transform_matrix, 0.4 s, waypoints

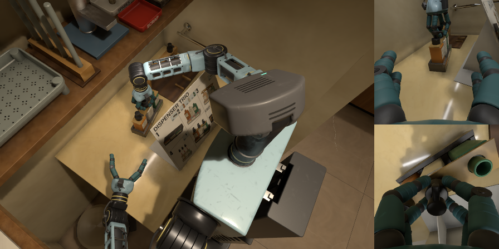R 523 -168 142, 0 0 -100, -36 -93 0, 15, tips 19 -16 131, 19 15 131, -19 16 131, -19 -15 131. L 408 98 164, 44 -90 -7, -89 -43 -13, 112, tips 19 66 131, 19 -66 131, -19 -66 131, -19 66 131. Base. Camera 85 240 1099, 20 -40 -90, -85 -52 4
right matrix: 0.932 -0.364 -0.002 0.523 -0.364 -0.932 0.000 -0.168 -0.002 0.001 -1.000 0.142; gripper: 0.015; thumb: 0.019 -0.016 0.131; index: 0.019 0.015 0.131; middle: -0.019 0.016 0.131; ring: -0.019 -0.015 0.131
left matrix: -0.090 -0.894 0.439 0.408 -0.122 -0.428 -0.895 0.098 0.988 -0.134 -0.071 0.164; gripper: 0.112; thumb: 0.019 0.066 0.131; index: 0.019 -0.066 0.131; middle: -0.019 -0.066 0.131; ring: -0.019 0.066 0.131
base: 0.000 0.000 0.000

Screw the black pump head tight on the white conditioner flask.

right matrix: 0.894 0.449 0.000 0.524 0.449 -0.894 -0.003 -0.169 -0.002 0.002 -1.000 0.142; gripper: 0.024; thumb: 0.019 -0.020 0.131; index: 0.019 0.020 0.131; middle: -0.019 0.020 0.131; ring: -0.019 -0.020 0.131
left matrix: -0.091 -0.894 0.440 0.408 -0.122 -0.428 -0.895 0.098 0.988 -0.135 -0.070 0.164
